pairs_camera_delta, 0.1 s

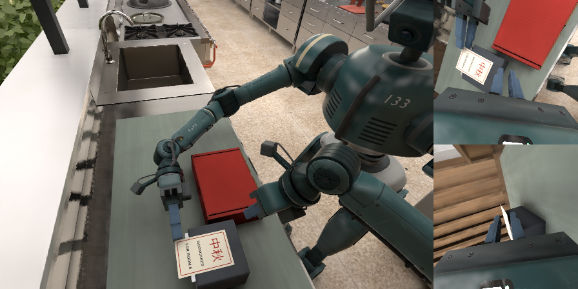R -87 198 503, 22 83 -50, -9 53 84, 20. L 78 144 489, -45 52 73, 83 -7 56, 13. Base. Camera 588, 4 -72 -69

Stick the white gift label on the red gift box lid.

R: position x=+2 y=+11 z=-7 rotation rx=+0.0 ry=+0.0 rz=+0.1 | L: position x=+0 y=+0 z=+0
